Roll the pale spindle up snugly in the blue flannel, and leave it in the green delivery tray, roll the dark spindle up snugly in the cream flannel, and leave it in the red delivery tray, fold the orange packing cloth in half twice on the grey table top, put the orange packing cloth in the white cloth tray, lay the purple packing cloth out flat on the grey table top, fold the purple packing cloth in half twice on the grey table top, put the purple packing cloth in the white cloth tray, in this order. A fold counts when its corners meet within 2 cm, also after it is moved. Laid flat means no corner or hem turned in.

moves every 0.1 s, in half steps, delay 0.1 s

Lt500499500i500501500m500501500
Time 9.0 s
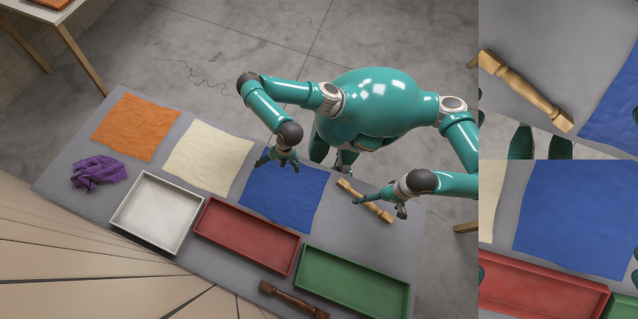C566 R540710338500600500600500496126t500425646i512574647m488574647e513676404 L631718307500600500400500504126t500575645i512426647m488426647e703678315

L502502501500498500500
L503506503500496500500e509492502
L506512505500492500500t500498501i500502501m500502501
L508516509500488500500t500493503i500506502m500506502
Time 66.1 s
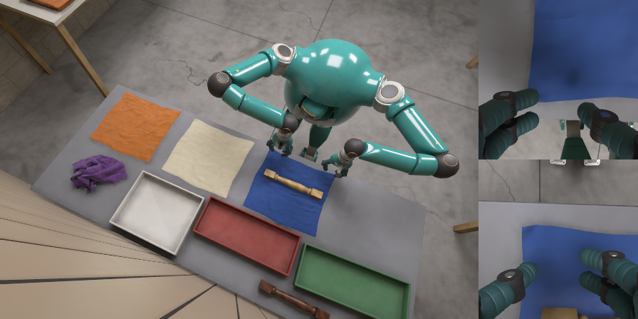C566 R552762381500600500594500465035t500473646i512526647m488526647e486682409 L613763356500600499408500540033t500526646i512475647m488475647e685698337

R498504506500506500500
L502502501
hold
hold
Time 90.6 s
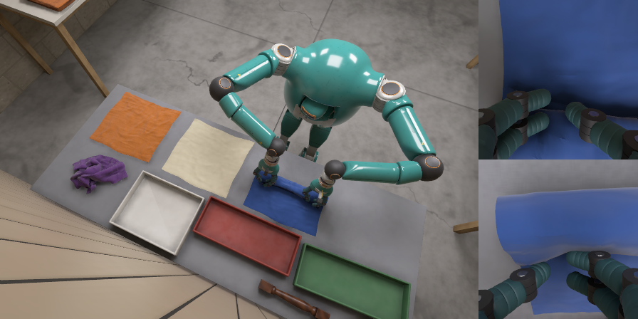C566 R533767345490597476591500460013t500485645i512515647m488515647e488685406 L587764321489597476408500540013t500515645i512485647m488485647e666693332

R498508496 L498502496
R497508495 L498502496
R497508495 L498504496m500500499
R498506496 L498506496
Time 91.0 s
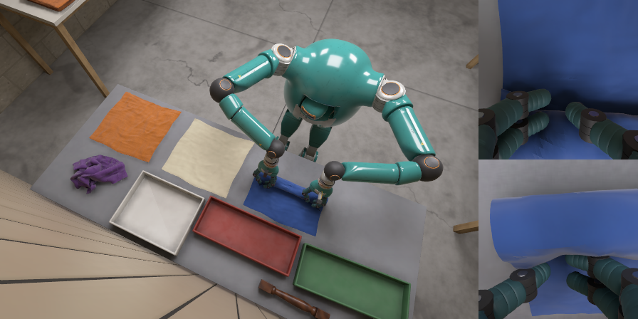C566 R532768343489597476592500460013t500485645i512514646m488515647e488686405 L586765320489597476408500540013t500515645i512485647m488485647e665693332

R500506497 L498506496m500501499
R498506496 L497508495
R498506496
Ri500501500
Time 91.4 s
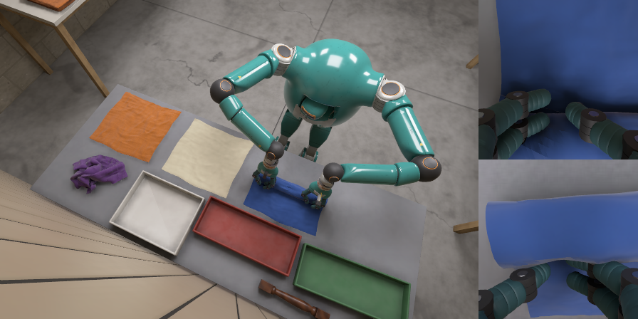C566 R532769343490597477592500460012t500485645i512514646m488515647e489686405 L586766319489597476408500540013t500515645i512485647m488485646e665694332

L500500500
hold
hold
R500498497 L498500496
R498496493i500500501 L496496492
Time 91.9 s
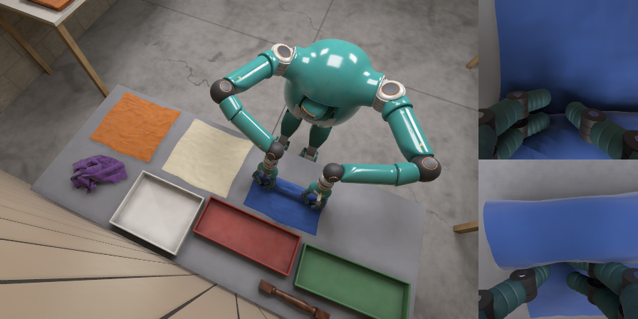C566 R532770343489597477592500460013t500485645i512514646m488515647e489687405 L586766319489597476408500540013t500515645i512485647m488485646e665694332

R496492489 L495492491
R496488489 L496488489
R498484493i500500499 L498484493
R498480499i500500499 L500480497
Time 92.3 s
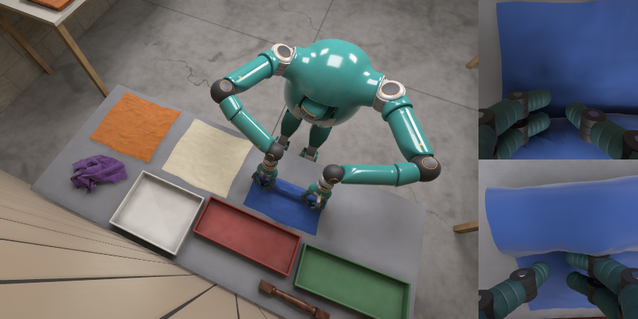C566 R531768340490597476592500460013t500485645i512515647m488515647e489686405 L585764317489597476408500540013t500515645i512485647m488485646e664694332

R499478502 L500478500
R500478503 L500476503
R502478504 L502478504
R502480507 L503482505
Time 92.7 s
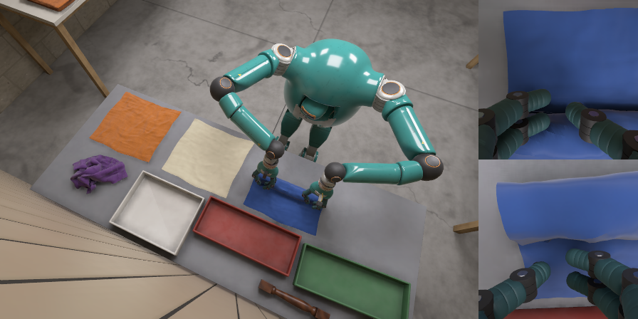C566 R531763341489597476592500460013t500485645i512515646m488515647e489684405 L585760318489597476408500540013t500515645i512485647m488485646e665691332

R504484511 L504486511
R506488512 L506488512
R504492511 L504490511
R504496508 L504494508
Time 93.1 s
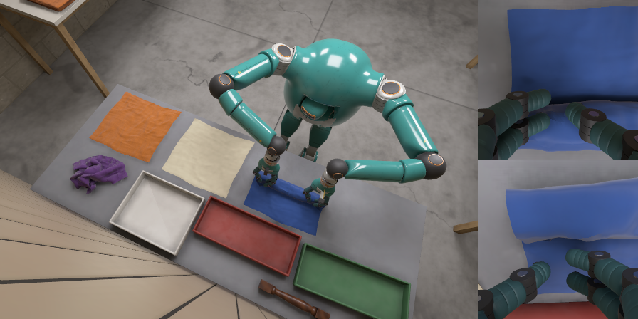C566 R532760343490597476592500460013t500485645i512515646m488515647e488682407 L586756320489597476408500540013t500515645i512485647m488485646e666690332

R502498504
hold
L500500500
hold
R502500501
R502500504 L502502504
